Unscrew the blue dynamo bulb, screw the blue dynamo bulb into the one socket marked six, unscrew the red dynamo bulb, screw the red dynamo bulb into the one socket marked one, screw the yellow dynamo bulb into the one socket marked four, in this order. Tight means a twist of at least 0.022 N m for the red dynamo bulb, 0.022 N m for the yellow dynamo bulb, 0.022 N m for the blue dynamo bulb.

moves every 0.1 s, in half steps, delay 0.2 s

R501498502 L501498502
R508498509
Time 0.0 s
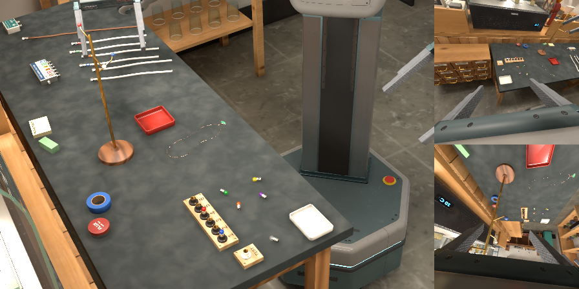C540 R420703583513562423598504520128e415721696 L576704506427568491465474590128e674714554

R519498522
R534498536499498503500
R545498544500496504500 L504498503
R563494538500490512500
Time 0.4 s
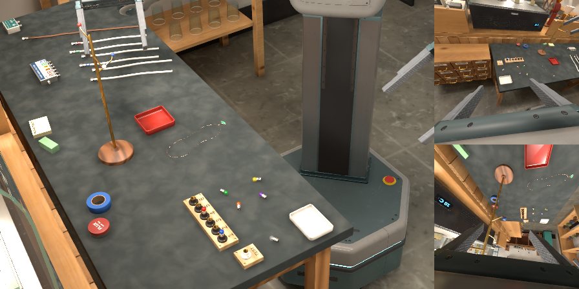C540 R422704585513562423598504520128e416722696 L576704506427568491465474590128e674714554

R581490526501480522500
R591492495502476524500
R591500458501478518500
R585510427500482509500
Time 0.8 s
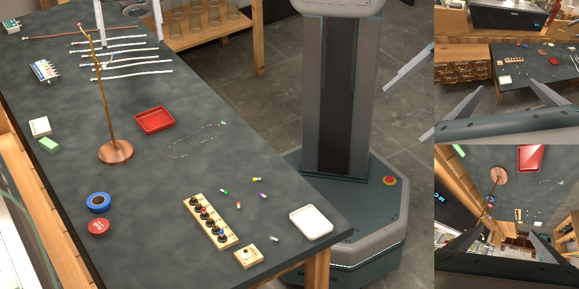C540 R433703590513563424595513527128e418724698 L577704506427568491465474590128e674714554

R580514409501486502500
R567514415500490500500
R553510431499492498500e460402465
R541508447e467402477
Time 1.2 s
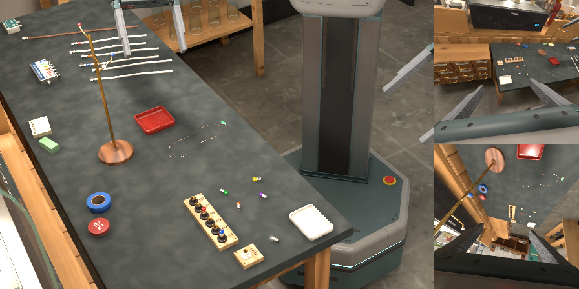C540 R447705578517565426591518537128e410712692 L577705506427568491464474590128e674714554

R535506455499496498500e471414477
R531506457499496498500e485464456
R532506455e496518431 L501498502
R533506452499496498500
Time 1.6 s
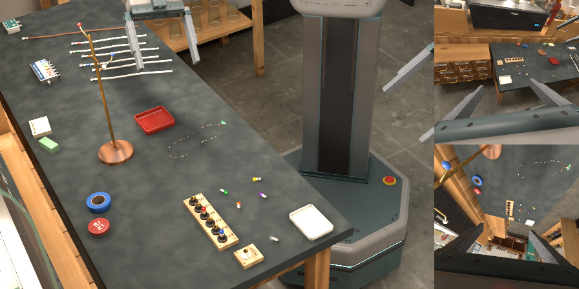C540 R455707568520565427590517540128e404695687 L577704506427568491465474590128e674714554

R529506458
R525502470498496501500
R515500485
hold
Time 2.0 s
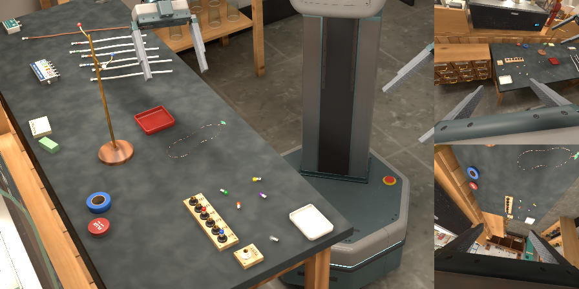C540 R460708560522565427589517542128e403700675 L576705505427568491464474590128e674714554

hold
hold
hold
hold
hold
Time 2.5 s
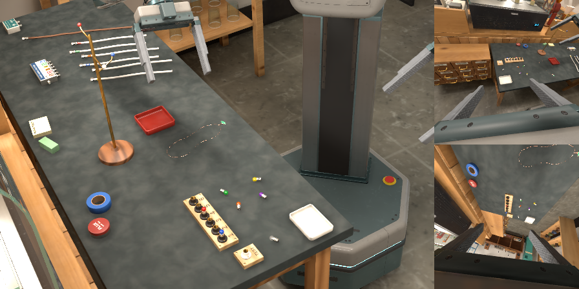C540 R461708559522565427589518542128e404702671 L577704506427568491465474590128e674714554

R503496505
hold
hold
hold
hold
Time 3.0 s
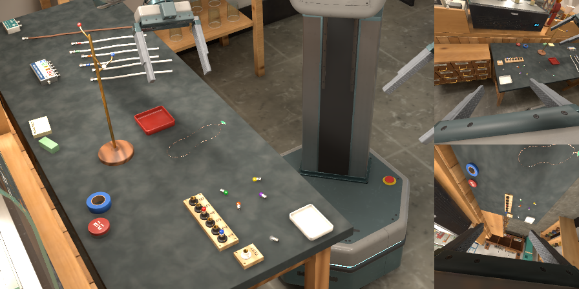C540 R461708559522565427589517542128e404702671 L577704506427568491465474590128e674714554

R501494502 L501494502
R501482502e501486497 L501482502e497484499
R501466502e501470497 L501466502e498468501
R501448502e501454497 L504448503e497452499
R502436503e501448493 L502438503e498444497
R502432503e499446489 L502432503e497440495
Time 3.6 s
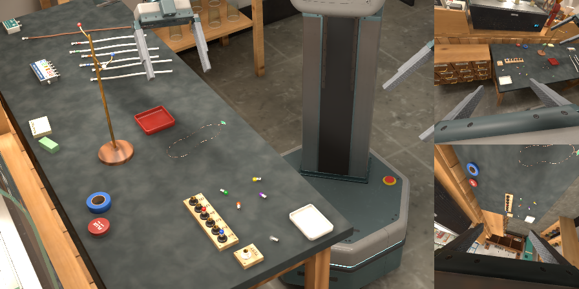C540 R461705559522565427589517542128e404699671 L576702506427568491465474590128e674711554

R501438502e500448491 L501438502e497444495
R501446502e502452495 L503446501e496450497
R501448502e501452497 L501450502e497450499
R501446502e501452497 L501448502e497448499
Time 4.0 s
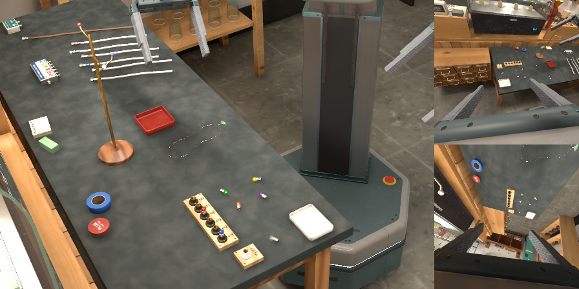C540 R461694559522565427589518542128e404690670 L577691506427568491465474590128e674701553

R501446502e501450497 L501446502e497448499
R502450503e502452499 L501448502e498450501
R502460503e502456503 L501458502e500456504
R502474503e503472501
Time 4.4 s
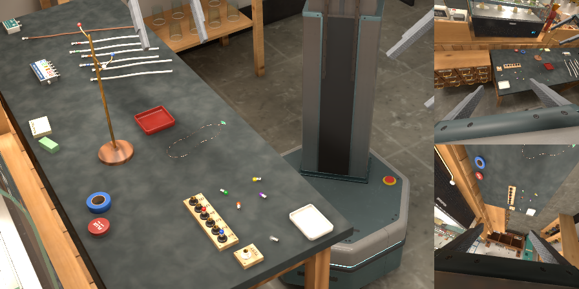C540 R461685559522565427589518542128e404680670 L577682506427568491465474590128e674692553

R501488502 L502490503
hold
hold
hold
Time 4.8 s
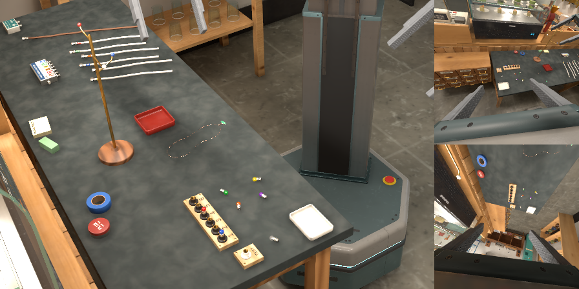C540 R461681559522565427589517542128e404674671 L577677506427568491465474590128e674687554

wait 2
R501500502
R501508493503502496500
R498522480505506493500e507520476
R497538465509510491500e509528463
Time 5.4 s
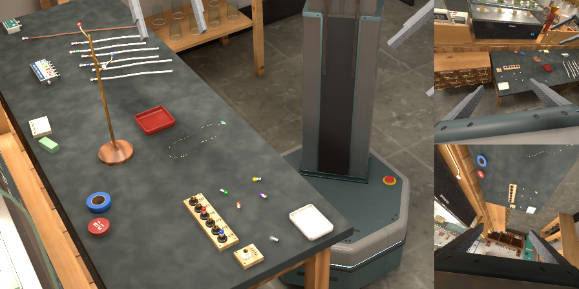C540 R461680559522565427589518542128e404674671 L577677506427568491465474590128e674687554

R499554453510512490500e516538450
R504572441514516488500e521546435
R510588432516516488500e528552423
R520602425520518491500e531552412
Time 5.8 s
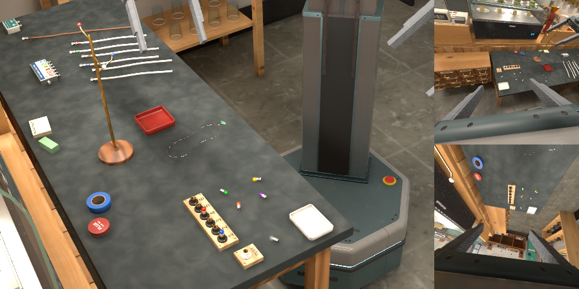C540 R460686553522567429592511539128e405679666 L577677506427568491464474590128e674686554

R531610421521518493500e538550401
R543616421521518497500e545546392
R551616423522516502500e549540390
R556612428522514506500e553534390
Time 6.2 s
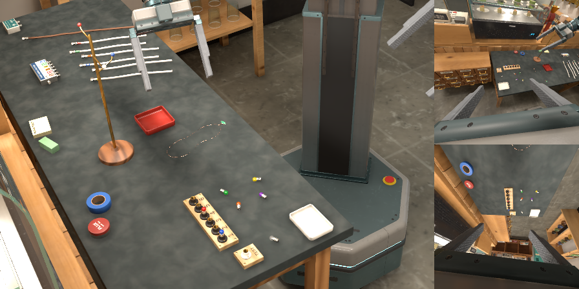C540 R463704540520573435595501530128e410687652 L576677506427568491464474590128e674686554

R555604435519512510500e554522392
R555594442517510514500e554516399
R551580451513508516500e550510410
R544564459509506516500e547506424
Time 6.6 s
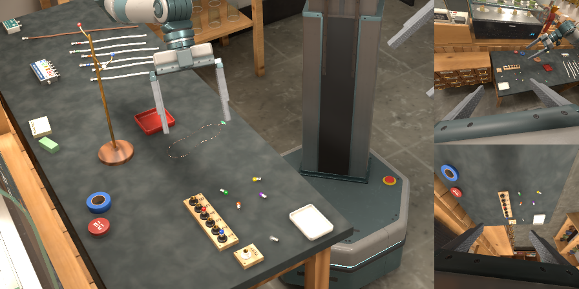C540 R472724527513582444598499521128e419693633 L577677506427568491464474590128e674686554

R533548468505506513500e538500437
R522532478504504511500e529498454
R514520488e520500470
Re512500484
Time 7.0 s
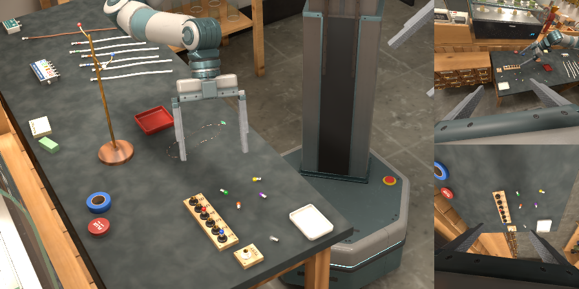C540 R480737519503586449598507517128e427694620 L577677506427568491465474590128e674686554

hold
hold
R501502497502512495460
R501506493507524487460
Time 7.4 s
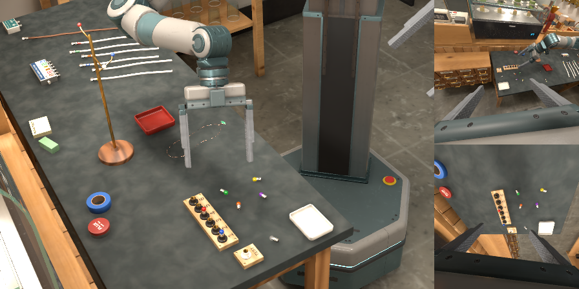C540 R481740517500587450598509517128e429694616 L577677506427568491465474590128e674686554

R500514484510544476460
R499520478513560470460
R501526472516574463460
R501528469518584462475
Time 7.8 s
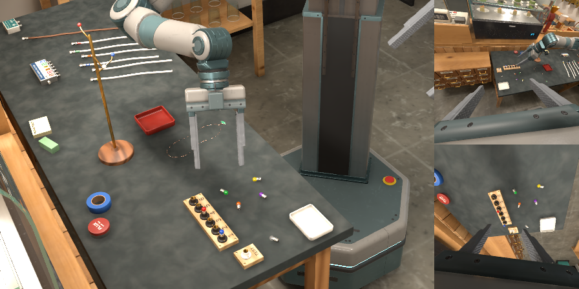C540 R481741515500588453600502504073e431696614 L577677506427568491465474590128e674686554

R500530468518590462500
R500532468520592466500
R499532466519594469500
R499530466518594471500
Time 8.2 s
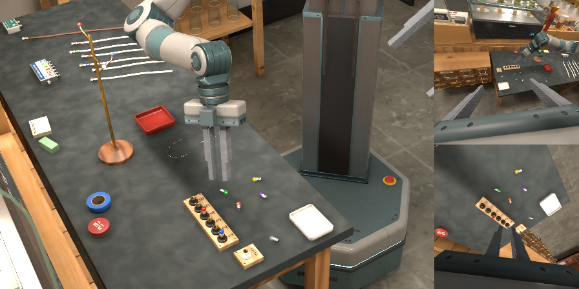C540 R481746510500593463589482457022e441701608 L577677506427568491465474590128e674686554

R499530466518596474500
R499528469519596476500
R500528470519592480500
R501528472516588484500e561480445
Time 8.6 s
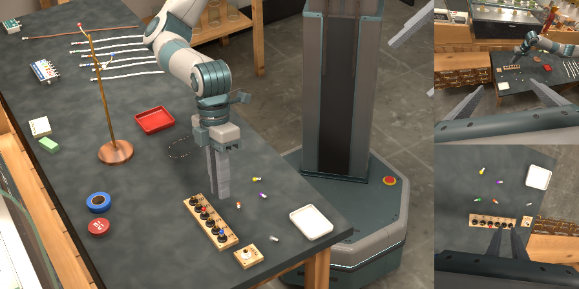C540 R481752503500597474547477415022e453704599 L577677506427568491465474590128e674686554

R501526472516584488500e552466446
R498524471515582489500
R499522473514580492500
R500522475515578494500
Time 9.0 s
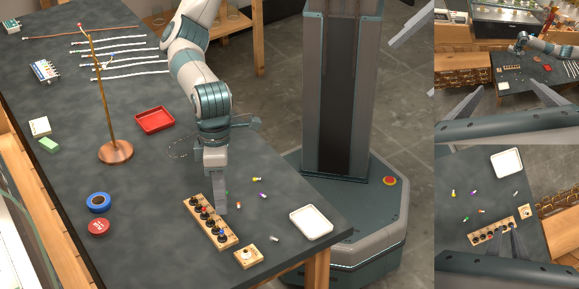C540 R481757498500599485493485401022e463702591 L577677506427568491465474590128e674686554

R499520478514570497500e558444447
R499516482511560499500
R497512486507546501500
R498506492504532500500
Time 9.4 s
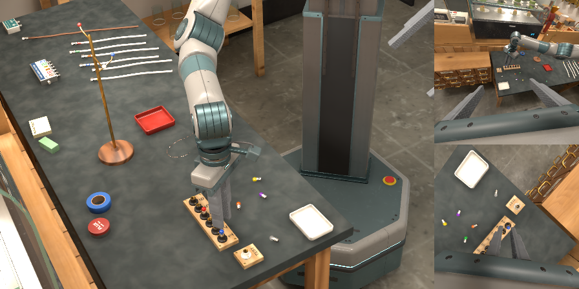C540 R481762492500600495448496415022e473695581 L577677506427568491465474590128e674686554

R499502498503518501500
hold
hold
hold
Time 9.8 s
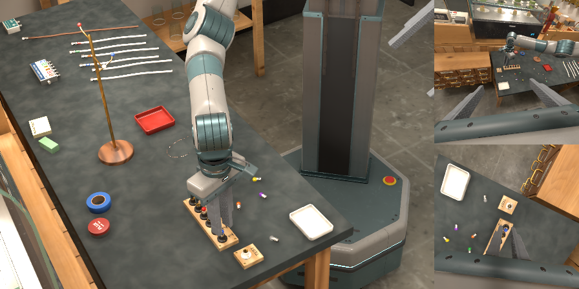C540 R481764490500600499430500429022e479688576 L577677506427568491465474590128e674686554

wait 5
R497496506
hold
hold
hold
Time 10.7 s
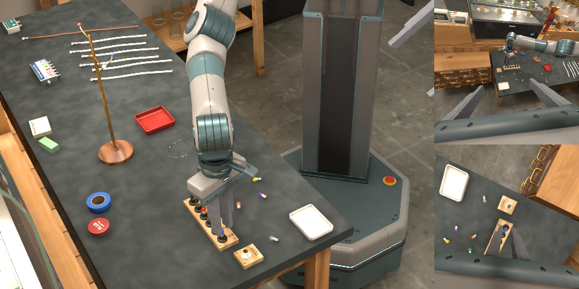C540 R481764490499600499430499429022e479688576 L577677506427568491465474590128e674686554

R496508509
R495518512
R495526512499500498500
R496524509
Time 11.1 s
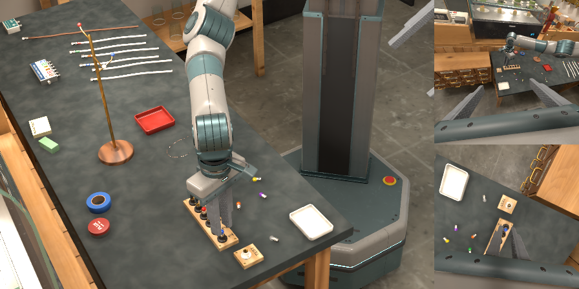C540 R481764491499600499430499429022e479689576 L577677506427568491465474590128e674686554

R497516506
hold
hold
hold
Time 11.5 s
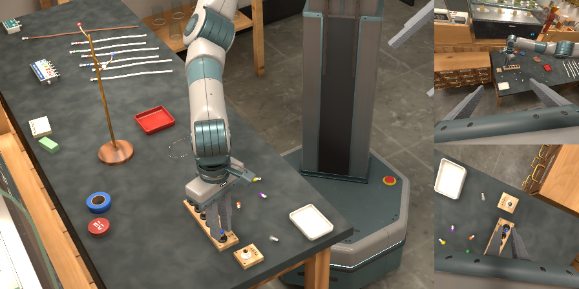C540 R480769491500600499429500429022e479690577 L577677506427568491465474590128e674686554

R500496504500500500497
hold
R500498504500500500497
R498498505
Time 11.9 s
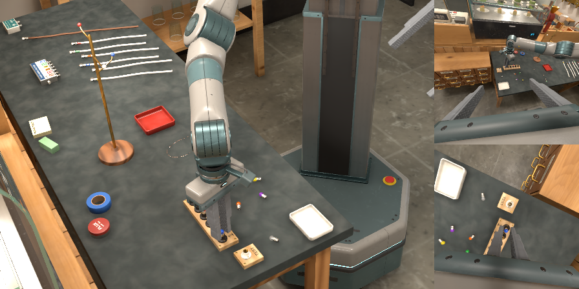C540 R480769491500600499429499429019e479690577 L577677506427568491465474590128e674686554

R498498505500500500497
hold
R498496505500500500497
hold
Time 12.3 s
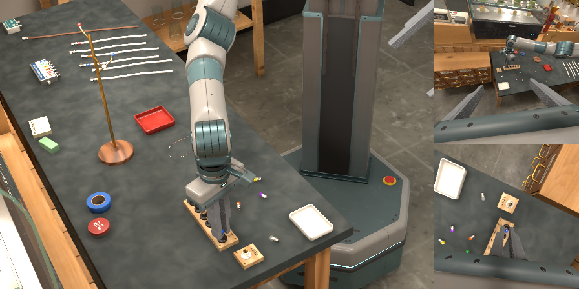C540 R480769491500600499429500429013e479690577 L577677506427568491465474590128e674686554

R499496503498500501497
hold
R499496503498492501500
R499496503500454500500
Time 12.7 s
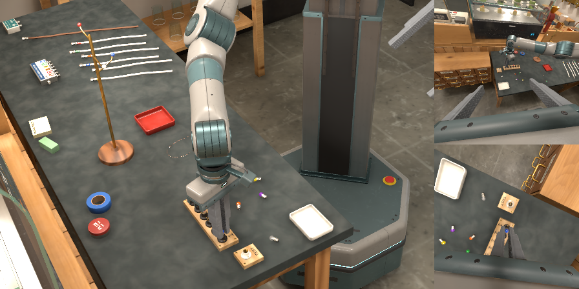C540 R480769491500600499430499429010e479690577 L577677506427568491465474590128e674686554

R499496503500410500500
R497496504500378500500
R497496504498366501500
R497496504498362501500
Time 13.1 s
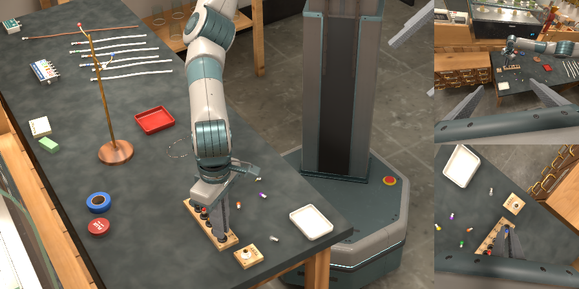C540 R480769491500600500456500410010e479690577 L577677506427568491465474590128e674686554

R497496504498362501500
R497496504501362502500
R498496505501362502500
R498496505501360502500
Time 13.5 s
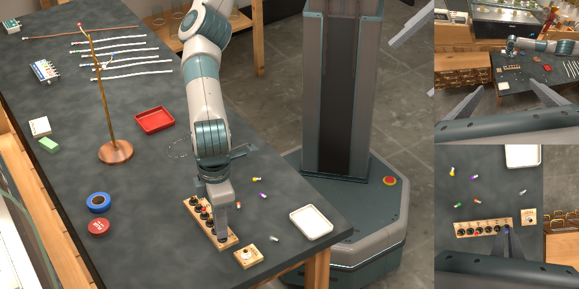C540 R480769491500600499536499407010e477688577 L577677506427568491465474590128e674686554

R498496505498360501500
R498496505498362501500e508496493
R498496505499362503500
R497496506501362502500
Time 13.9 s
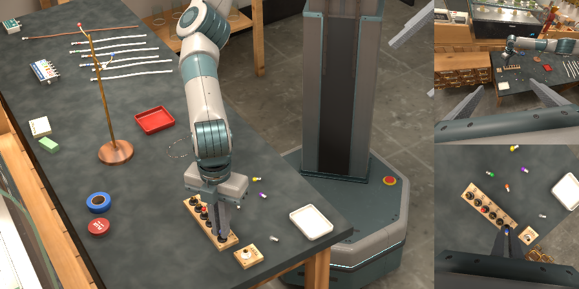C540 R480769491500600499594500465010e476686576 L577677505427568491465474590128e674686554

R497496506501362502500
R496496505501362502500
R496496505499362503500
R496496505499362503500
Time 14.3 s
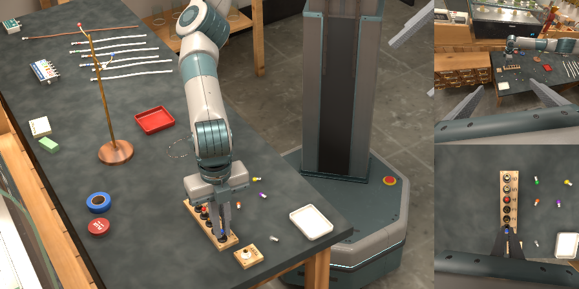C540 R481768491500600499589500546010e476686576 L577677506427568491465474590128e674686554

R496496505501362502500
R496496505501360502500
R496496505499360503500
R495496503499362503500
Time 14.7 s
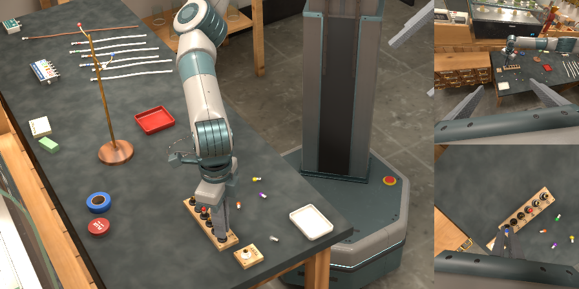C540 R481768491500600499526501597010e474684576 L577677506427568491465474590128e674686554

R495496503499362503500
R495496503499362503500
R495496503499370503500e509496492
R495496503500408500500
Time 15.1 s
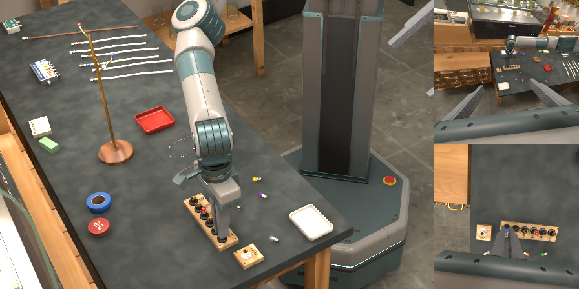C540 R481768491500600499445501584010e473683576 L577677506427568491465474590128e674686554

R495496503500452500500
hold
hold
hold
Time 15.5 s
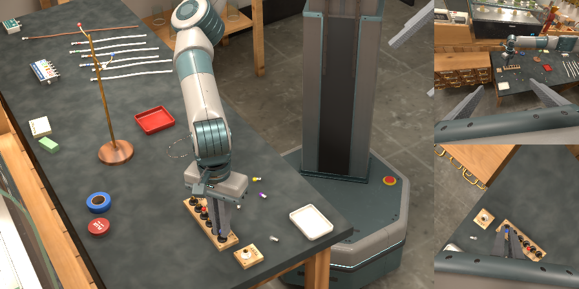C540 R481768492501600499411501546010e473682576 L577677506427568491465474590128e674686554

R497496502499504503508
R497496502498512501500
R497496502498550501500
R497498504500590500500
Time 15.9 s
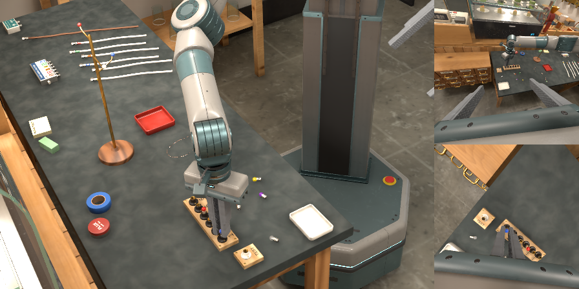C540 R480768491500600499411500546018e473682576 L577677506427568491465474590128e674686554

R498498505500620500500
R500498504499634498500
R501498506499638498500
R500498504499638498500
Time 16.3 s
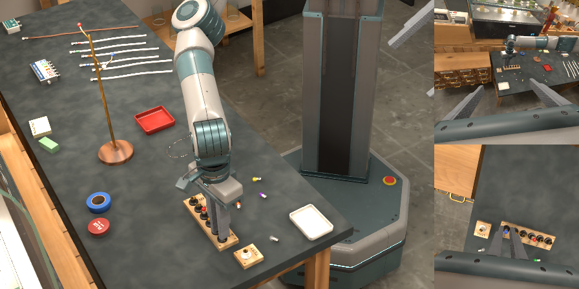C540 R480768491500600499447500585018e473682575 L577677506427568491465474590128e674686554

R498498505499638498500e516508496
R498498505500638500500
R501498506499638498500
R500496504499638498500
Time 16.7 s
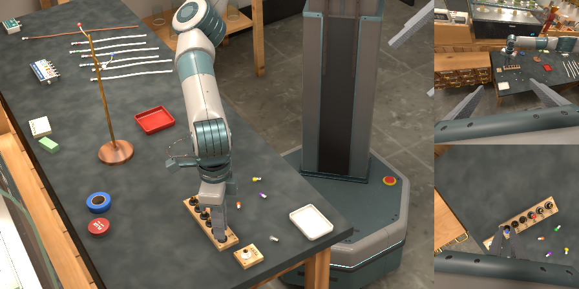C540 R480768491500600499527501596018e474683576 L577677506427568491465474590128e674686554

R500496504499638498500
R500496504500640500500
R500498504500640500500
R500498504500640500500e524508498
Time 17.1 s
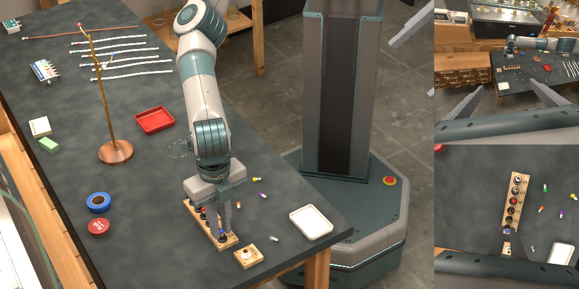C540 R480768491500600499589500545018e474685576 L577677506427568491465474590128e674686554

R498498505499638498500
R498498505499638498500
R497496504500638500500
R500498504500638500500
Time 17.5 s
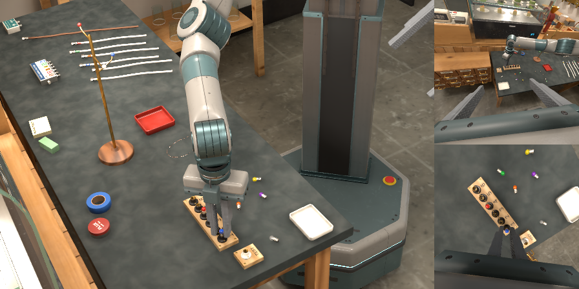C540 R480768491500600499593500463018e476687576 L577677506427568491465474590128e674686554

R500498504500638500500
R500498504499638498500
R500496504499638498500
R500498504499640498500
